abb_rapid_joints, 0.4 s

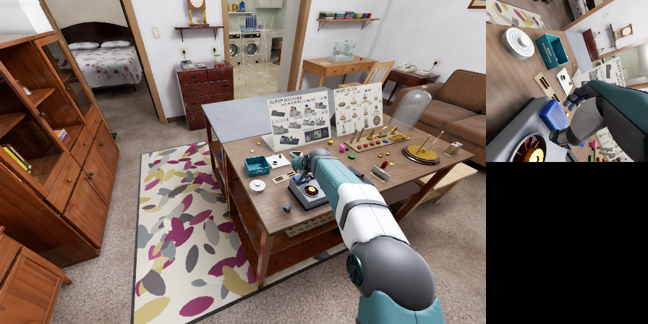R joints -58 51 57 29 -35, 474 650 100, 40 -2 -92, 8 100 1, 55, tips 16 11 124, 21 80 125, 4 80 125. Torso joints 485. Base. Head 63 40. Camera -21 249 667, 35 68 -64, 89 -45 0
MoveAbsJ [-58.0,51.4,56.7,28.7,-35.5], vmax, fine, tool0;
g_MoveTo 54.5;
Set_thumb [16.0,10.6,124.0];
Set_index [20.8,80.1,125.2];
Set_middle [4.1,80.3,125.0];
Set_torso [485.0];
Set_base [0.0,0.0,0.0];
Set_head [63.0,40.1];

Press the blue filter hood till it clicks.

MoveAbsJ [-58.0,51.0,56.1,29.6,-35.5], vmax, fine, tool0;
g_MoveTo 51.4;
Set_thumb [15.0,13.2,124.0];
Set_index [21.6,79.9,125.2];
Set_middle [4.1,80.1,125.0];
Set_base [-0.1,0.0,0.0];
